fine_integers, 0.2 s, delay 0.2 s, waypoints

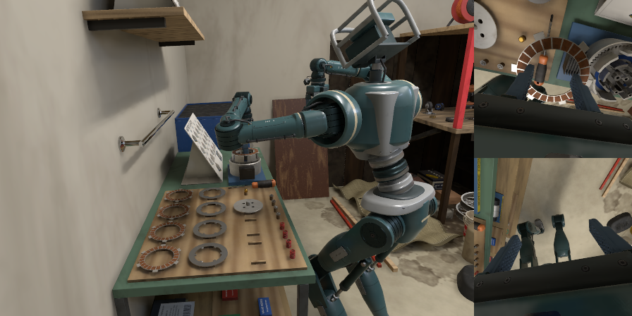R 388 -154 287, 0 0 -100, 0 -100 0, 110. L 432 257 175, -1 0 -100, 82 -58 -1, 59. Base. Camera -531 1033 536, 76 -58 -30, -62 -79 -5
38781,-15372,28672,-31401,22,-36,11000,43223,25696,17528,-27807,-14419,141,5928,0,0,0

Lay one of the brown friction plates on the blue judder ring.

38773,-15381,28667,-31390,23,-23,11000,52377,18631,17614,-27860,-14400,56,6212,18,45,-2
